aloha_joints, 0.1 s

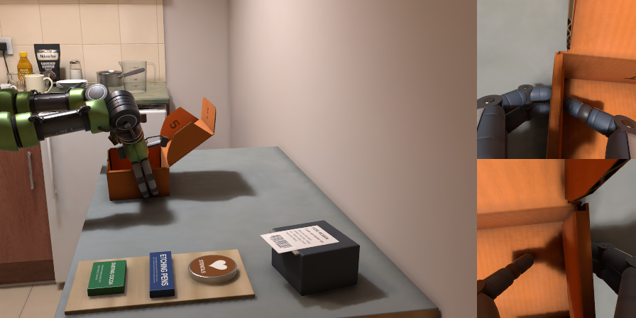R joints -12 -1 99 35 -80 92, 496 -80 13, 25 -4 -97, 6 -100 5, 58, tips 0 -38 136, 12 37 137, -12 37 137. L joints -6 -16 109 42 -59 75, 492 125 29, 58 2 -81, 6 -100 2, 10, tips 0 14 128, 12 -13 130, -12 -13 129. Torso joints 658. Base. Camera 523 -1341 444, 15 95 -27, 99 -16 0
[-0.103, -0.271, 1.894, 0.732, -1.033, 1.313, 0.08, 0.000, 0.014, 0.128, 0.012, -0.013, 0.130, -0.012, -0.013, 0.129, -0.212, -0.024, 1.729, 0.613, -1.397, 1.611, 0.46, 0.000, -0.038, 0.136, 0.012, 0.037, 0.137, -0.012, 0.037, 0.137, 0.658, 0.000, 0.000, 0.000]

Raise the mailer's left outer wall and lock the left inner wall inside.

[-0.115, -0.309, 1.893, 0.757, -0.926, 1.218, 0.00, 0.000, 0.007, 0.124, 0.012, -0.009, 0.128, -0.012, -0.009, 0.127, -0.230, -0.021, 1.702, 0.579, -1.376, 1.620, 0.53, 0.000, -0.048, 0.139, 0.012, 0.037, 0.137, -0.012, 0.037, 0.137, 0.657, 0.000, 0.000, 0.000]
